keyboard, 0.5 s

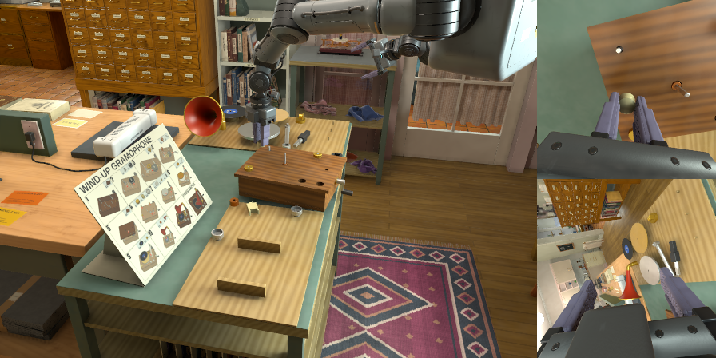R 330 453 1674, -63 47 61, 39 88 -27, 94. L -28 643 1422, 0 100 0, 72 0 -69, 23. Base. Camera 798, 0 49 87, 100 1 0

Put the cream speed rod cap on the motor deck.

L> d25 r4 w57 e17 x23
